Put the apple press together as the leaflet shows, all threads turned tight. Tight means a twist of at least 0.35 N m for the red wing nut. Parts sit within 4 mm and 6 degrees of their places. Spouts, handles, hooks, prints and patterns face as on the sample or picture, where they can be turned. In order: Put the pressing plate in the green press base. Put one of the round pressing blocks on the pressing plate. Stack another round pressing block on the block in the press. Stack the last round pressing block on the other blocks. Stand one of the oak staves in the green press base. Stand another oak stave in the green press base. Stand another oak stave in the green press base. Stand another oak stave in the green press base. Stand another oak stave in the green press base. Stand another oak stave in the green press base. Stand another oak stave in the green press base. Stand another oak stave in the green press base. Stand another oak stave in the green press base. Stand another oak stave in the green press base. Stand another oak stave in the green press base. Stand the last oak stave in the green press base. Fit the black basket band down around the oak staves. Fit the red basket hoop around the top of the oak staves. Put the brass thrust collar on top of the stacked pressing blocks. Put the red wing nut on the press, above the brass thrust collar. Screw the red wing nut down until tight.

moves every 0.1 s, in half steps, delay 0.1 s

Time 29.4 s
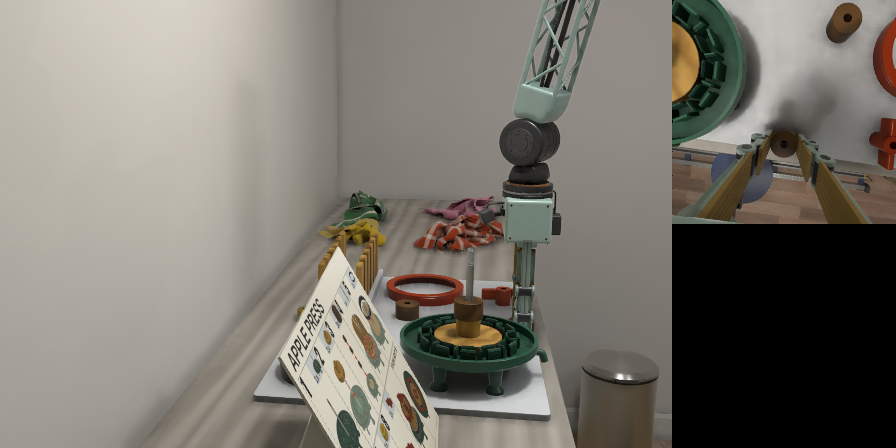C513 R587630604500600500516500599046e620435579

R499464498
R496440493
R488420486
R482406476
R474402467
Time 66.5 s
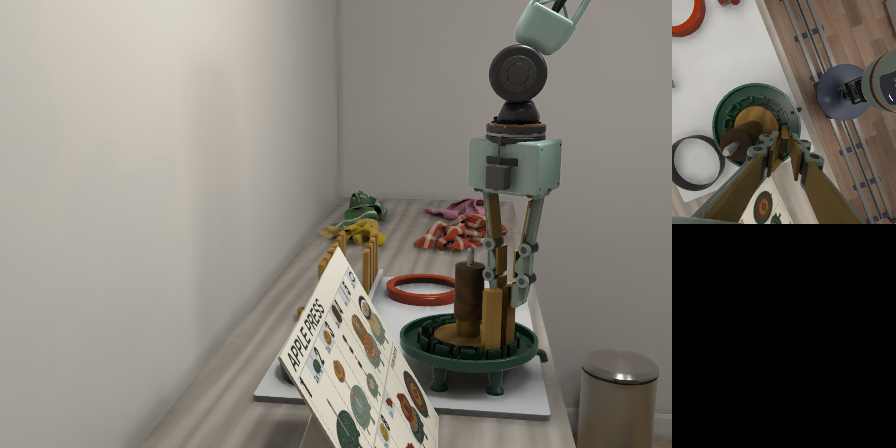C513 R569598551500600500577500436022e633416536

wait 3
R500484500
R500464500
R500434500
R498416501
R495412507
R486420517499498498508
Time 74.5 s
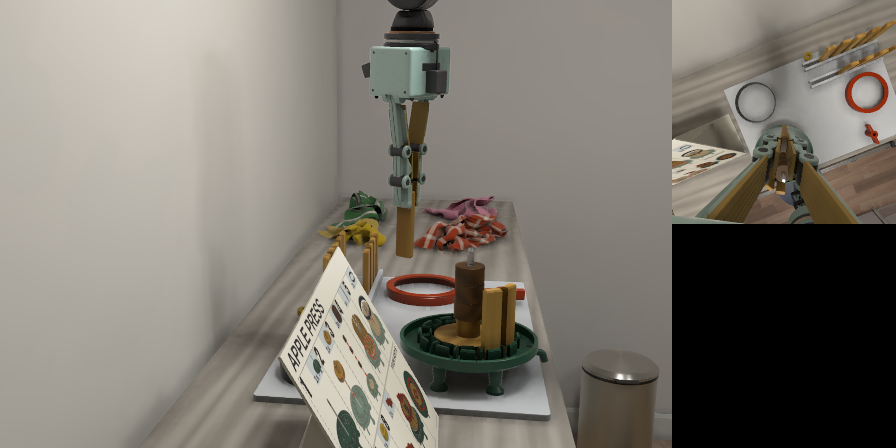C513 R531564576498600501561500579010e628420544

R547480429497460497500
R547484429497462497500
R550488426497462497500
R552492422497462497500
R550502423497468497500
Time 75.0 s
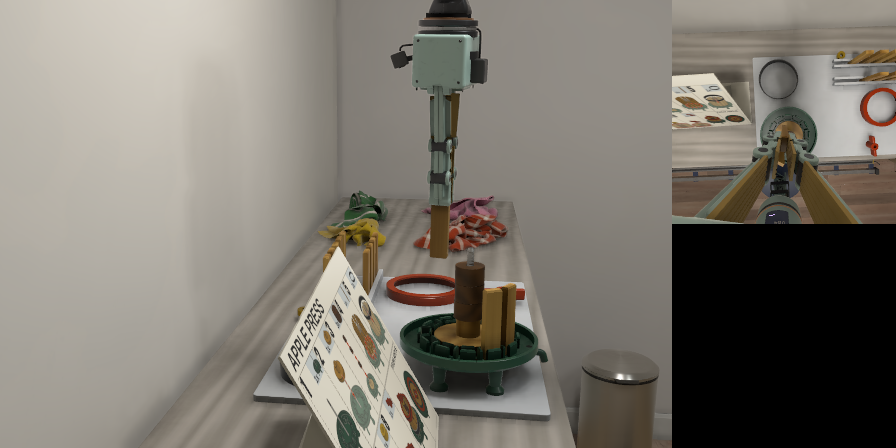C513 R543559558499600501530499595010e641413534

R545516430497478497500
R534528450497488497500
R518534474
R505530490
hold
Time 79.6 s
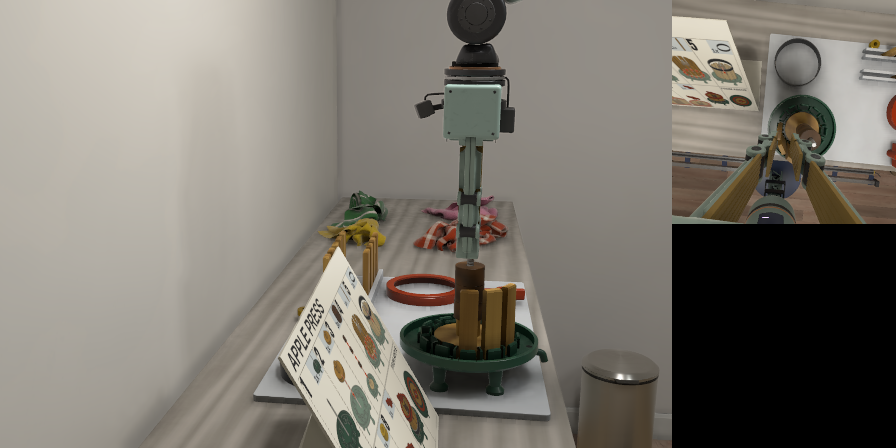C513 R551575550499600500522500597031e639413532

R470470597502540499500
R467486600502540499500
R469496600502540499500
R467504600503542500500
R467508600503542500500
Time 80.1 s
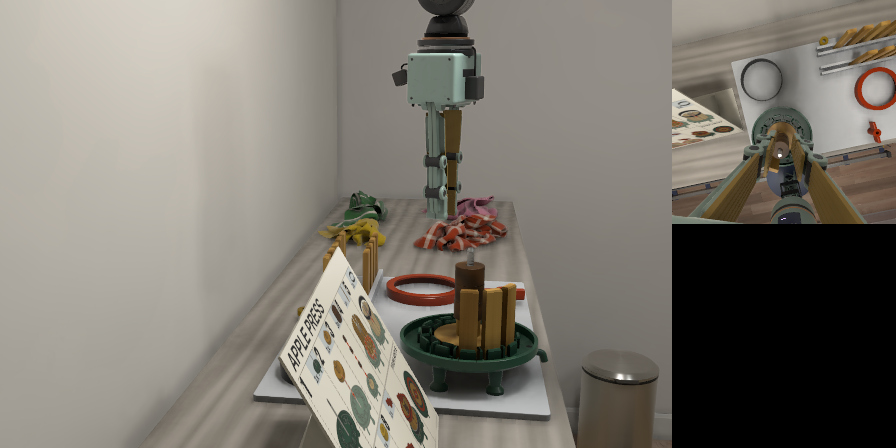C513 R543567573500600498553501585030e635416542

R468510598503542500500
R467518600504540499500
R470520597506540500500
R470522597504542502500
R470524597504542502500
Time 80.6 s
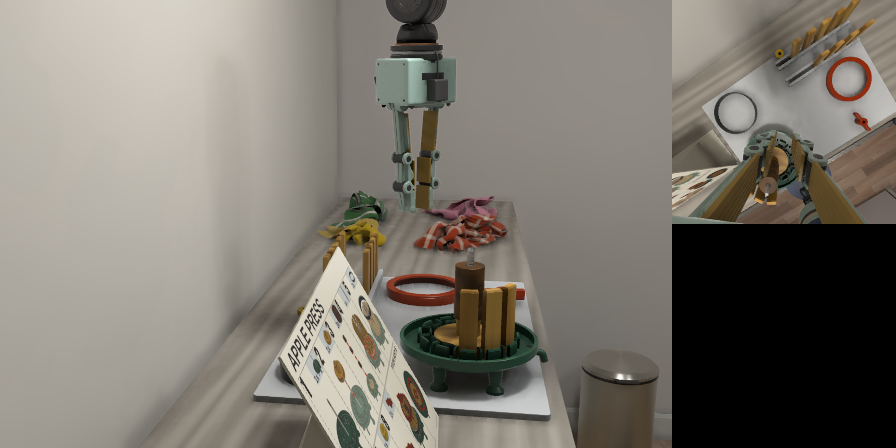C513 R535569597501600498580500560030e625423555

R468530598504540502500
R469532593504540502500
R470534594504542502500
R470536594504542502500
R469540593504540502500
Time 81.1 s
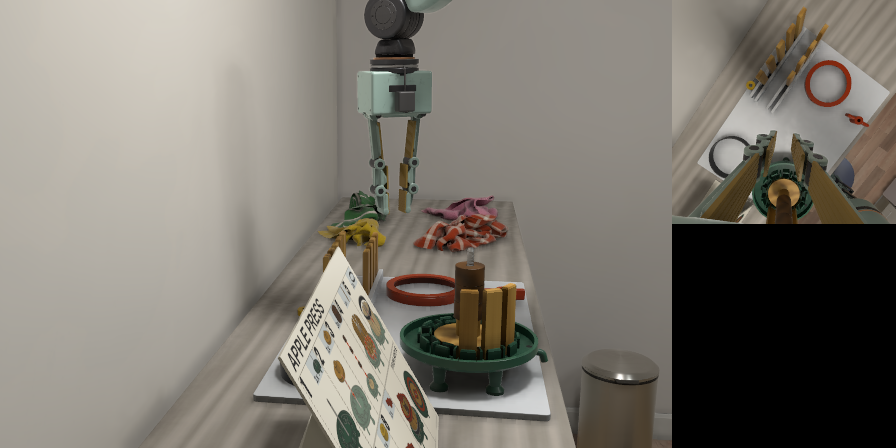C513 R527576621501600498596500527030e615434570

R470542591504540502500
R470548591504540502500
R472556590504538502500
R472564584504530502500
R476570570503520503500
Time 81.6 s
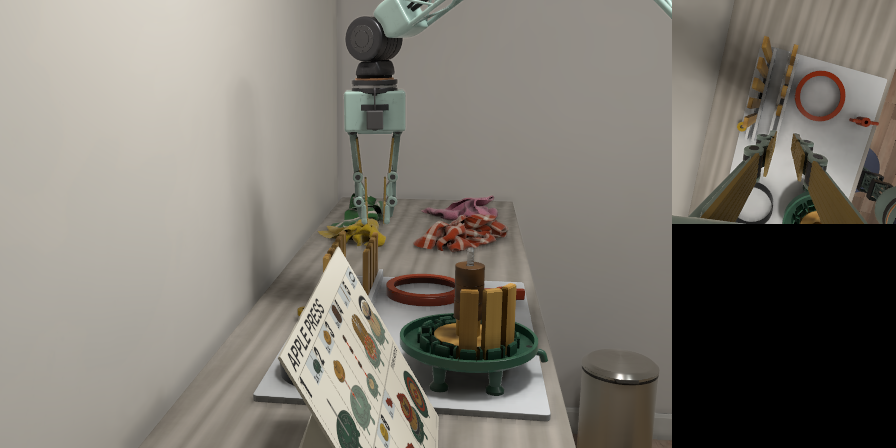C513 R519587644501600499600499492030e605448585

R485562547
R494548521
R497524503505500503500
R500510500
hold
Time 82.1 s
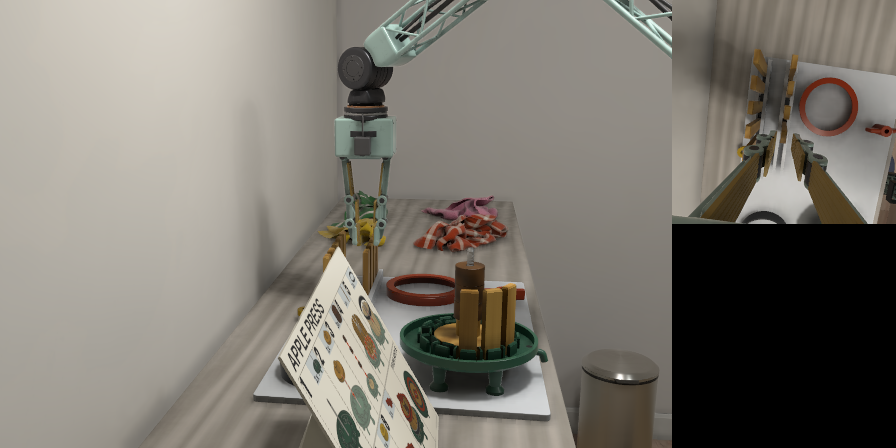C513 R516600654500600499599499483030e599459594

hold
R499514498500500500500
R499524498
R500538500
R500540500
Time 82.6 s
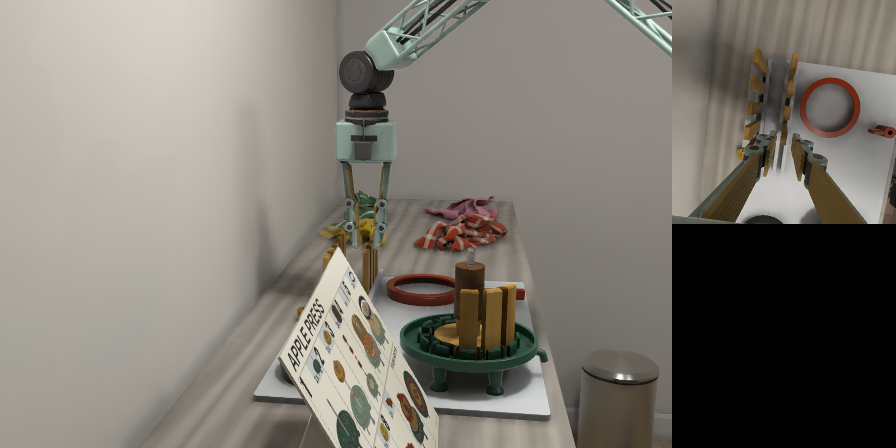C513 R516602655500600500599500483030e598459594

R500536500
R500526500
R500512500
hold
hold
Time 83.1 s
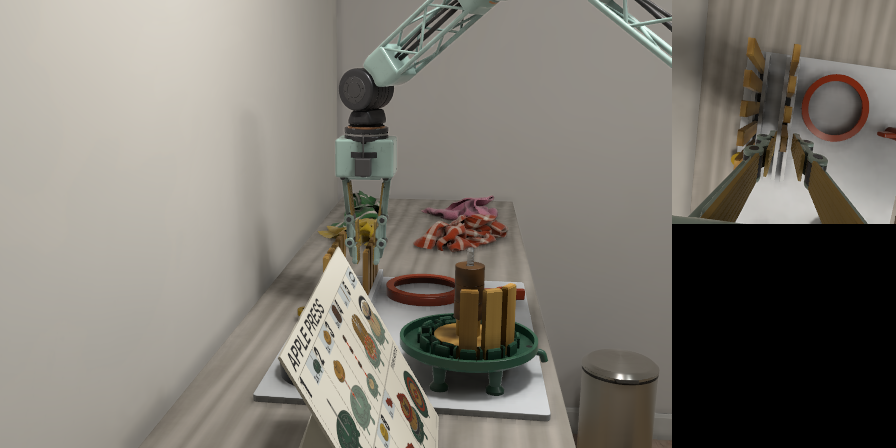C513 R516610655500600500599500483030e596462595

hold
R500500500500500500470
hold
hold
hold
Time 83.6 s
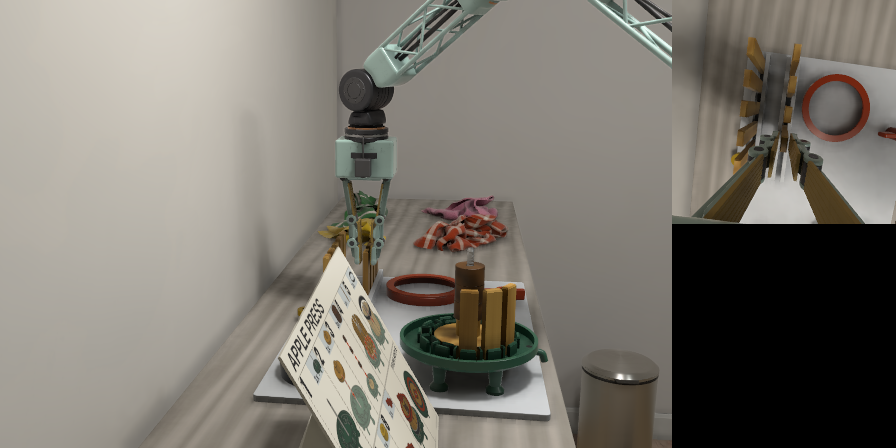C513 R516610655500600500599500483013e596462595

hold
hold
R500498500
R500494500
R500486500
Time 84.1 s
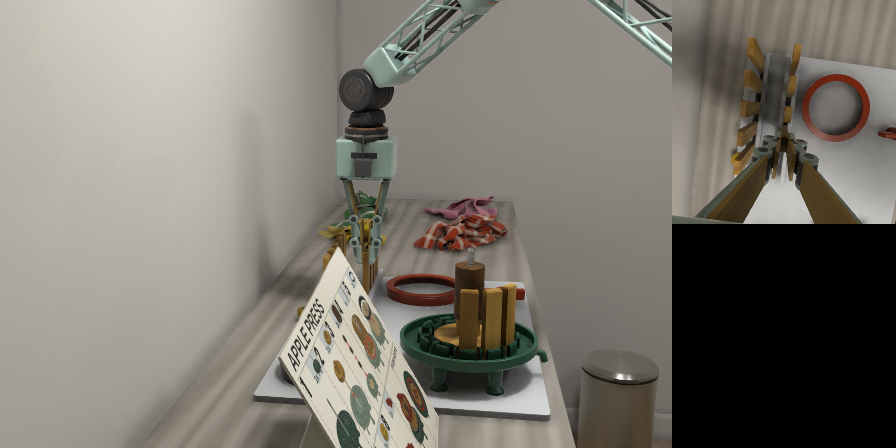C513 R516610655500600500599500483010e596462595

R500468500
R502448499
R508428485
R518418469
R531418447
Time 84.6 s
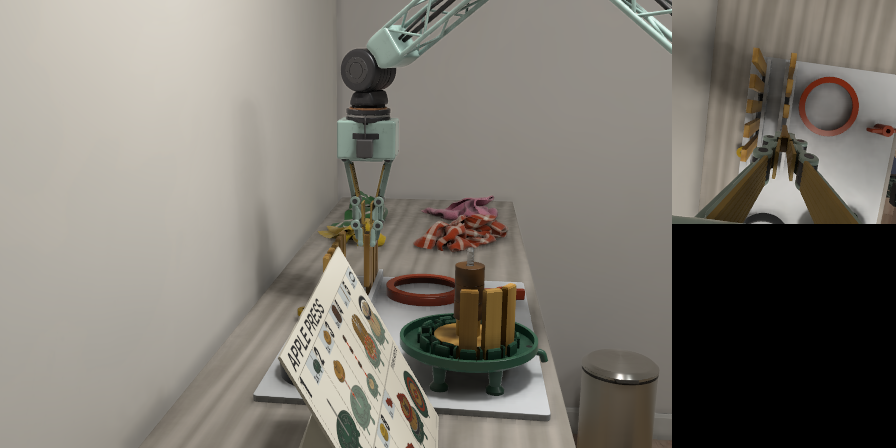C513 R517598653499600500599501483010e600457593

R542426430
R549436419
R551442415
R552448413
R552452411
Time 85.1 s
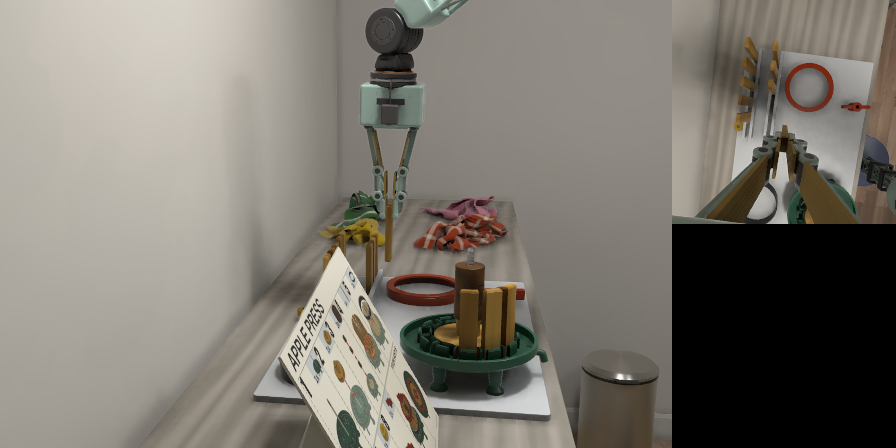C513 R528581634498600502599502483010e613438577

R554454409
R556456408
R556460408
R557462407
R556466405
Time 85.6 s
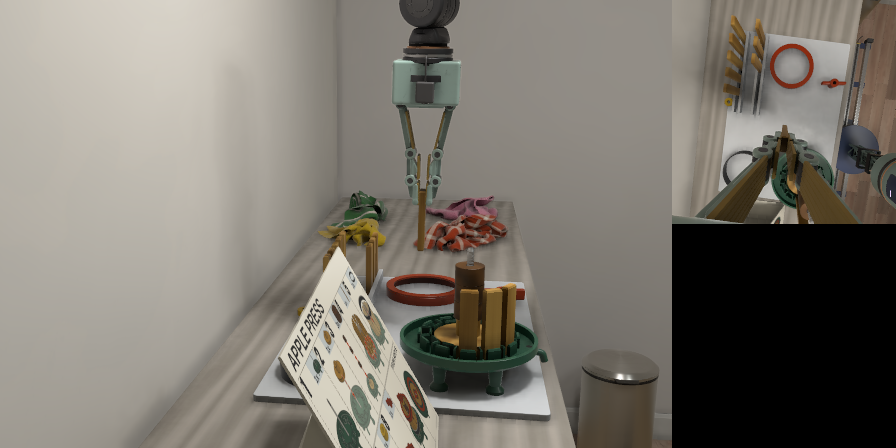C513 R542569611498600502599502483010e628423561

R556468405
R556470405
R557472404
R557476404
R559480403
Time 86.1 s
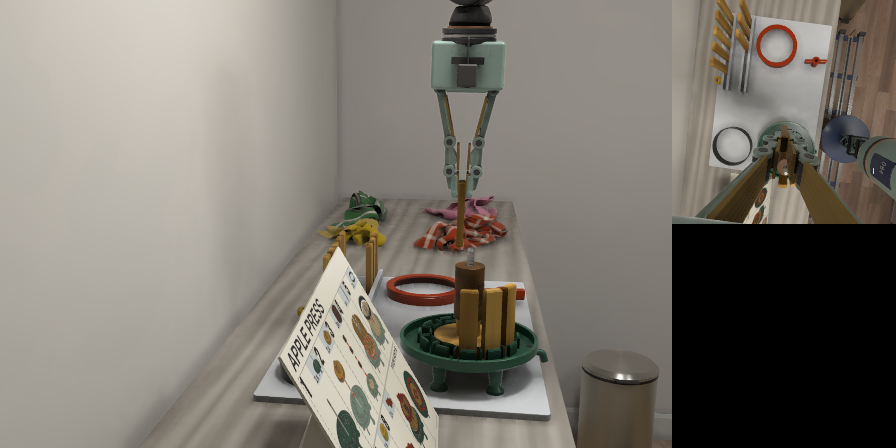C513 R556561586498600502599502483010e645412545

R559488403
R557494404
R551508415
R541522434
R524534461
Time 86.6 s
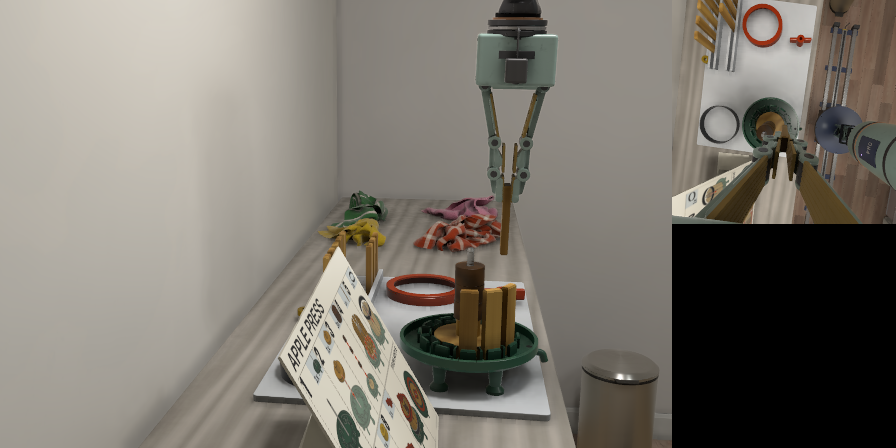C513 R570560563499600502599501483010e661406532

R510534484
R502524496
R500510500
hold
hold
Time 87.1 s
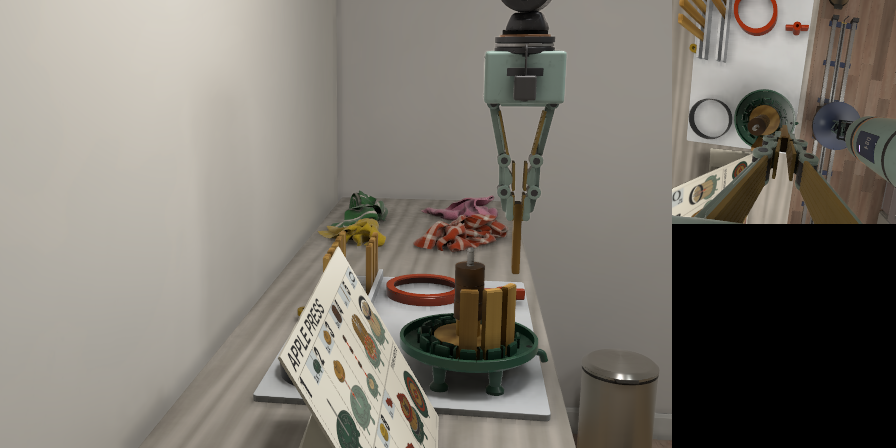C513 R573566559500600500599500483010e660407532

R498516501
R498536501
R498564501
R500580500
R500590500
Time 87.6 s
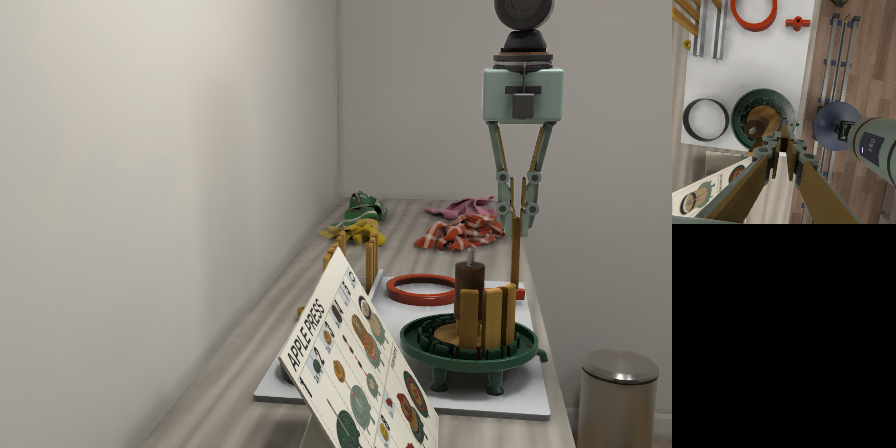C513 R572575560501600500599499483010e655408534

R500586500
R500566500
R500548500
R502534499
R502528499
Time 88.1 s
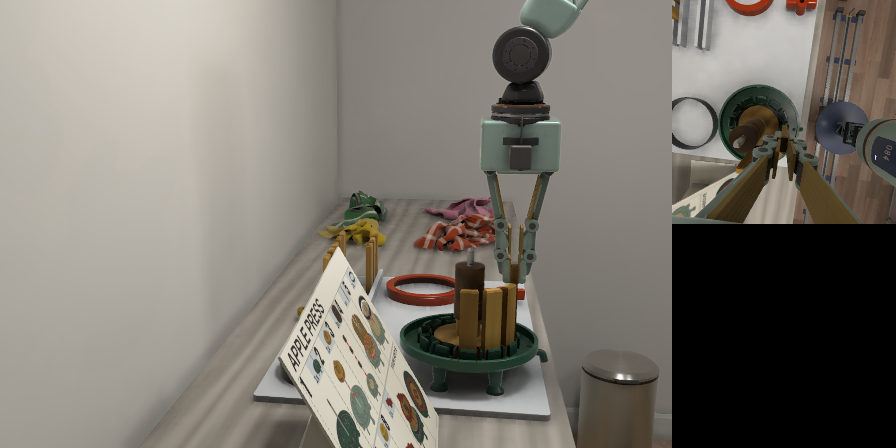C513 R572593560500600500599500483010e640413538

R500522500
R500518500
R500514500
R500510500
hold
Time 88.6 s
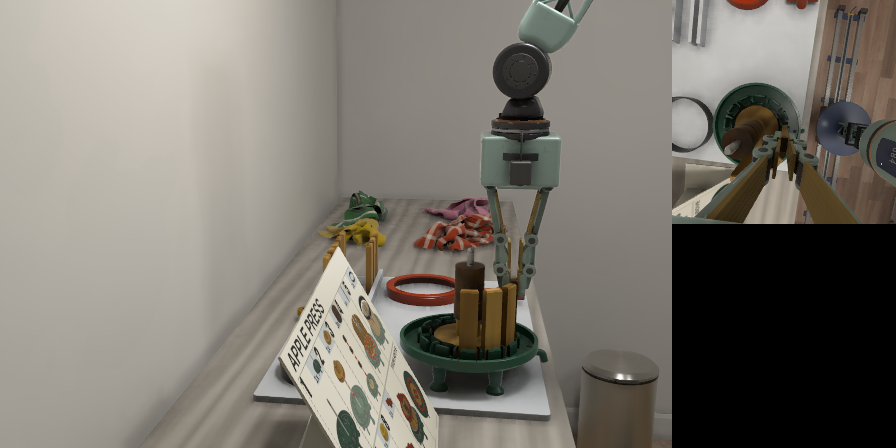C513 R572598560500600500599500483010e636415540

hold
R500504500500500500512
hold
hold
hold
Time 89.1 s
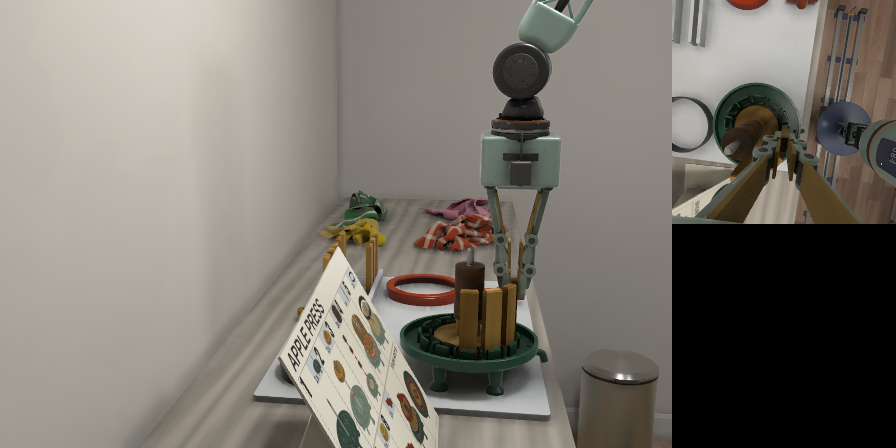C513 R572598560500600500599500483013e636415540

hold
hold
hold
hold
hold
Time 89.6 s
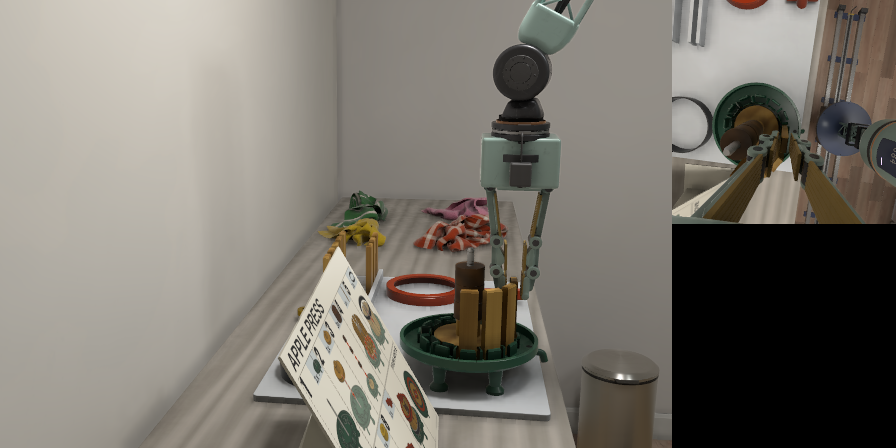C513 R572598560500600500599500483022e635416540

R500484500
R500464500
R500434500
R497418503
R489416512
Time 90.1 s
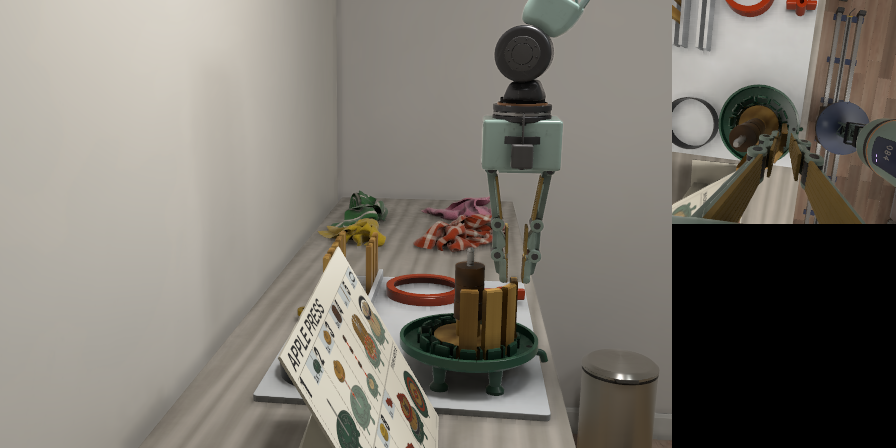C513 R572589560500600500599500483022e641413538

R477426525500500500508
R453444550
R435458571
R422476585
R419486587
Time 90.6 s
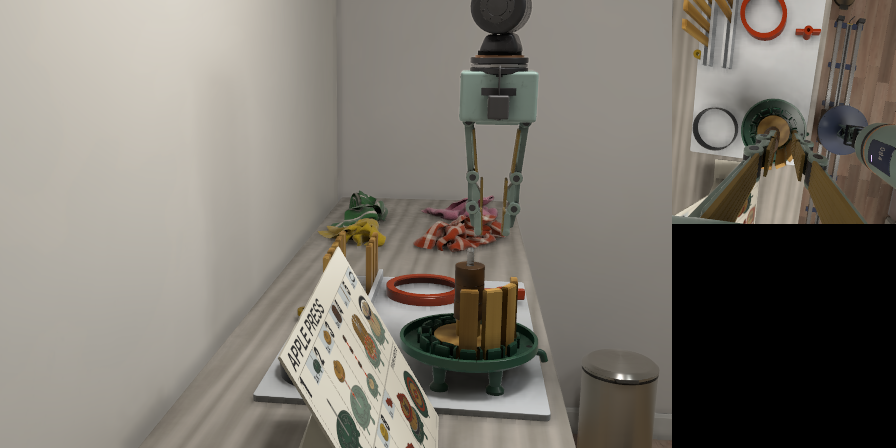C513 R562573571499600500599500483030e648411538

R421494589
R419500590
R419506590
R419508590
R419512590
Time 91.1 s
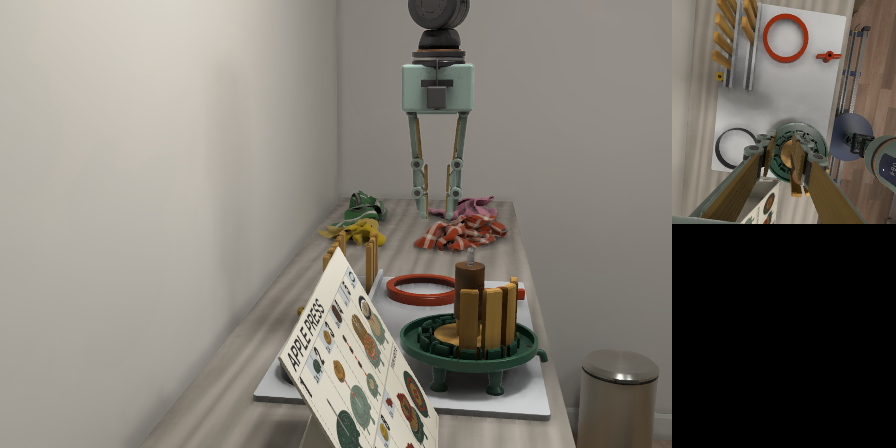C513 R542572593501600498599499483030e631419551

R421516589
R421520589
R421524589
R421528589
R422532587
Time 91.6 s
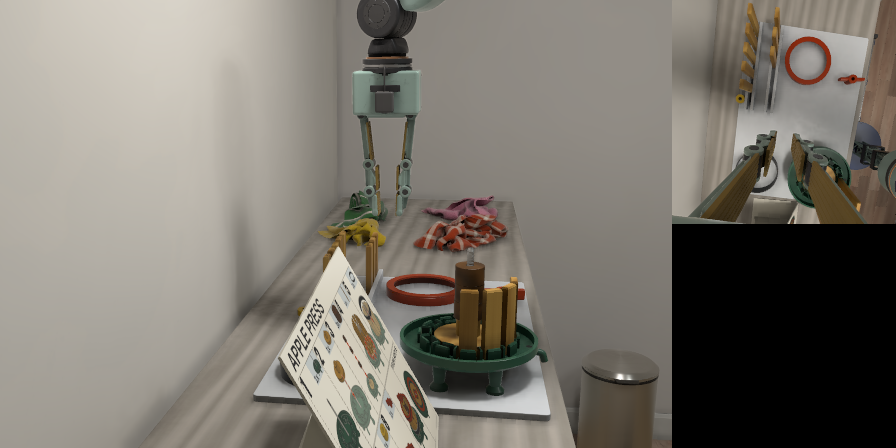C513 R522576615501600498599499483030e614432565

R424536586
R421540586
R424550583
R430558578
R440570565
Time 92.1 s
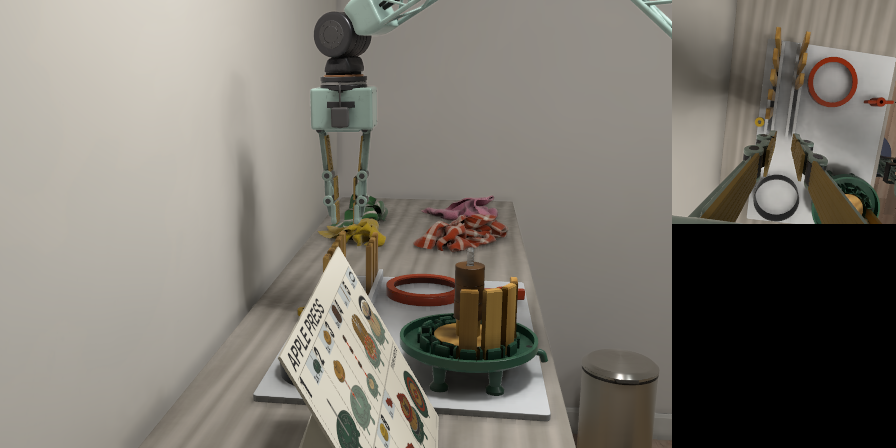C513 R504585636501600498599498483030e597452580

R453574550
R472564529
R488548513
R498526504
hold
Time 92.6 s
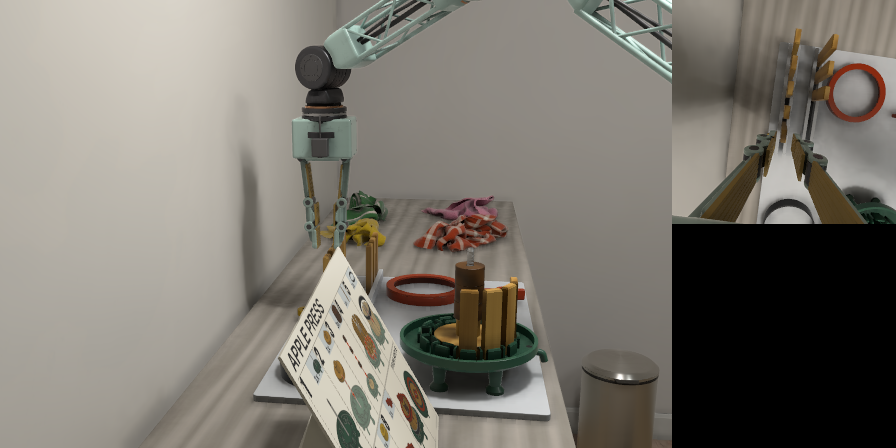C513 R495599645501600499599499483030e587467589

R500502500
hold
R500504500
R500512500
R500524500
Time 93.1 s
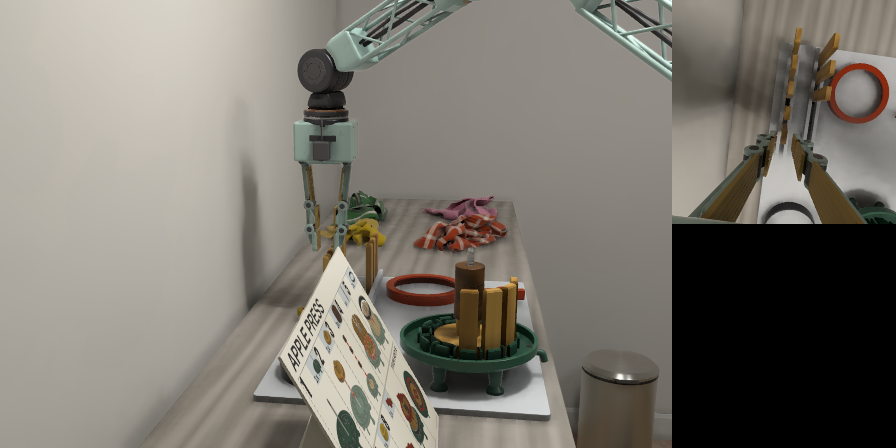C513 R496600645500600500599500483030e587467588

R499536498
R500542500
R500536500
R500524500500500500500
R500510500
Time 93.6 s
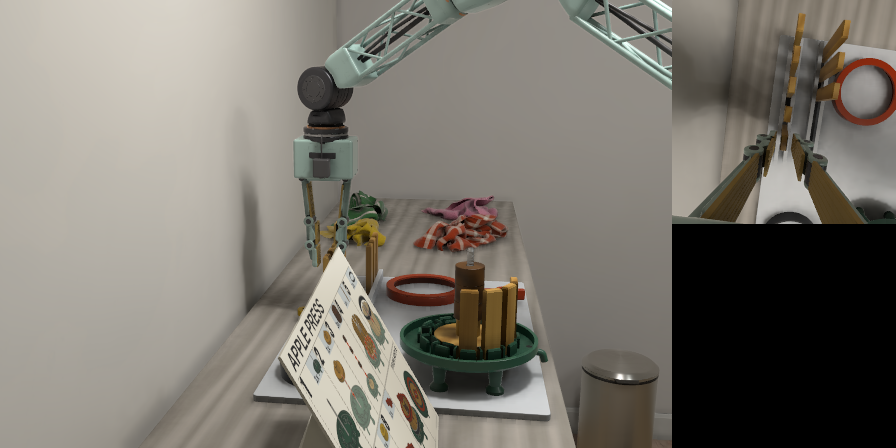C513 R495609645500600500599500483030e585470590

R500504500
hold
hold
R500500500500500500470
hold
hold
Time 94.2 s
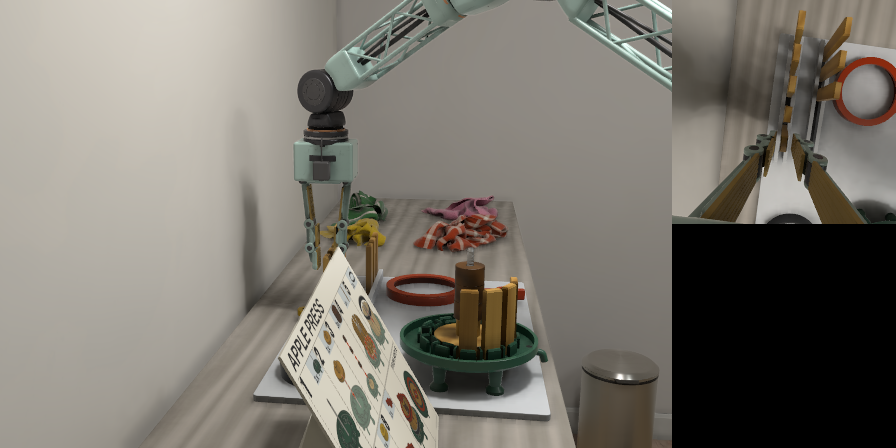C513 R495610645500600500599500483029e585471590

hold
hold
hold
hold
R500494500
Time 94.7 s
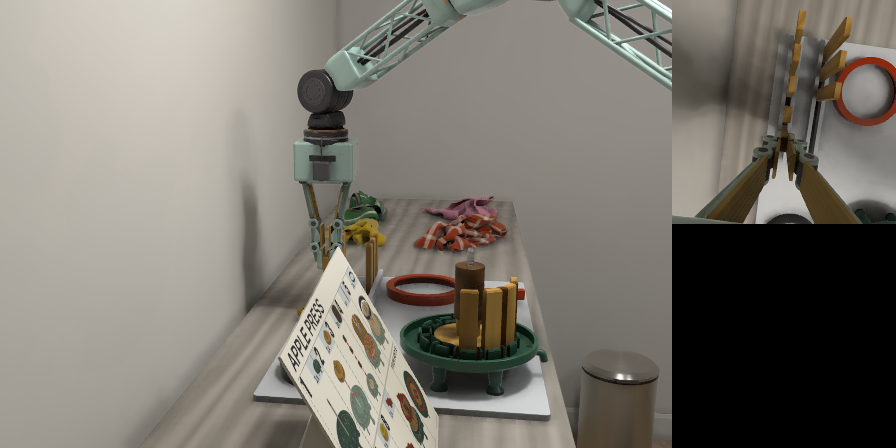C513 R495610645500600500599500483010e585471590

R500486500
R500468500
R500450497
R507430486500498500500
R515418471500494500500
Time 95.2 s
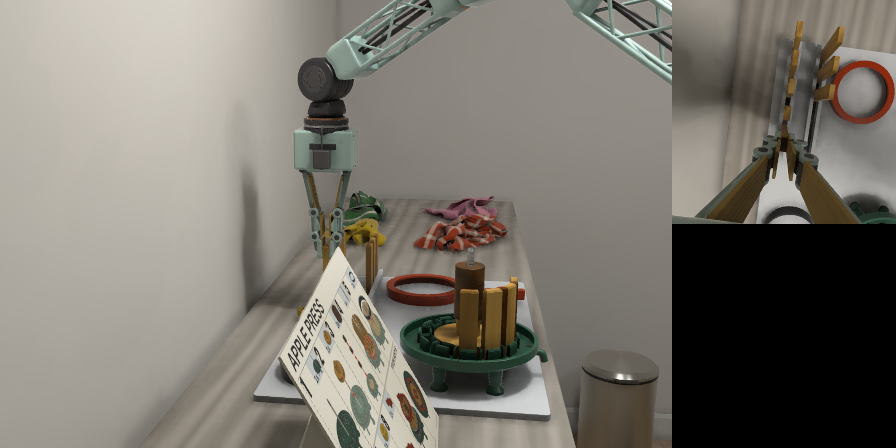C513 R496602645500600500599500483010e586468589

R525418450499486498500
R535424430499478498500
R539436419500472497500
R544440413499470496500
R544446410497468497500
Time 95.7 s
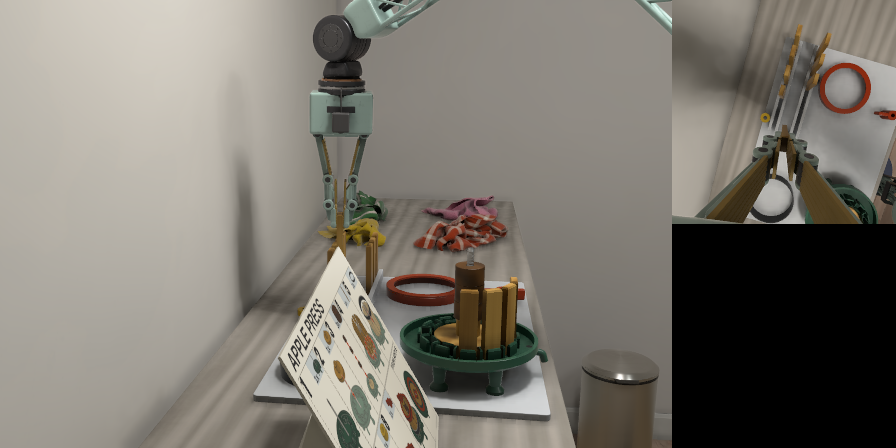C513 R503584629498600501600502500010e597451577

R546452409496468495500
R547454407496468495500
R546456406496466495500
R547460404497466497500
R547462404497468497500
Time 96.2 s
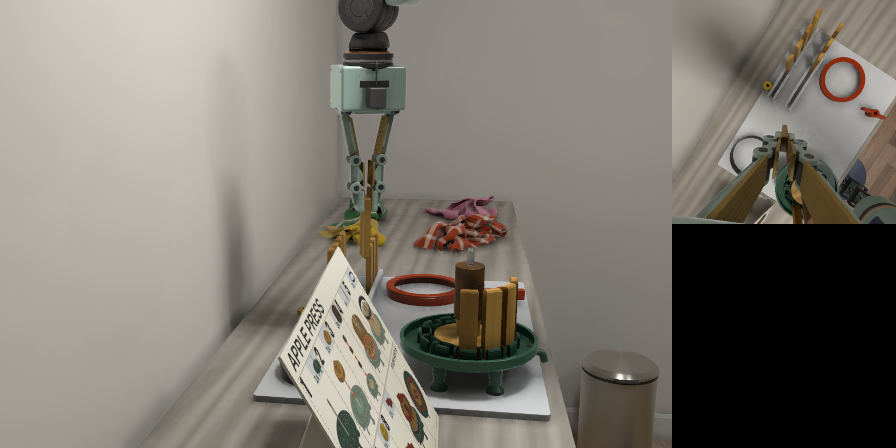C513 R515571606499600501596501529010e610434562

R547464404497468497500
R549466403496466495500
R549472403496466495500
R550474402496468495500
R549476400497468497500
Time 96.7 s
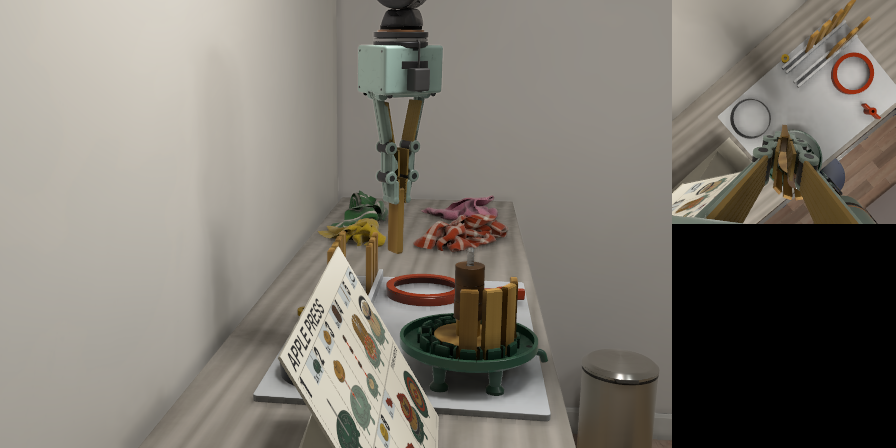C513 R528563581499600501583500555010e624422547

R549478400497468497500
R551486399497470497500
R550494402496472495500
R542510414495480497500
R532522433495488497500
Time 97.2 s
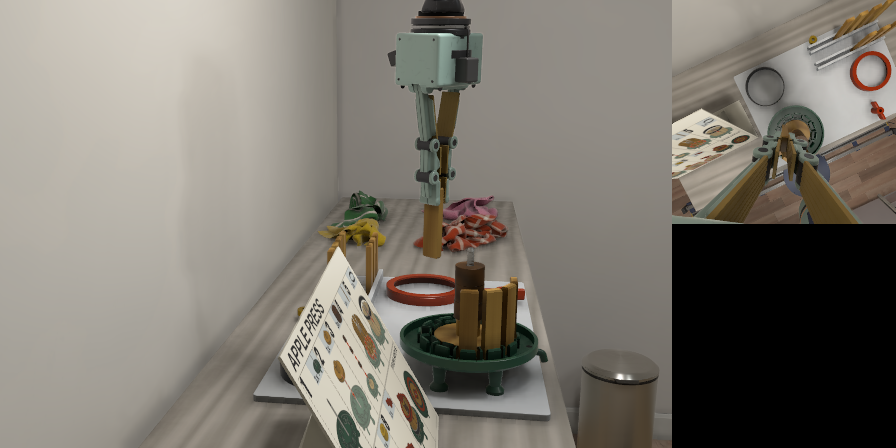C513 R540559556499600502566499575010e639413534

R519532460
R507534484496498498500
R500524497
R500510500
hold
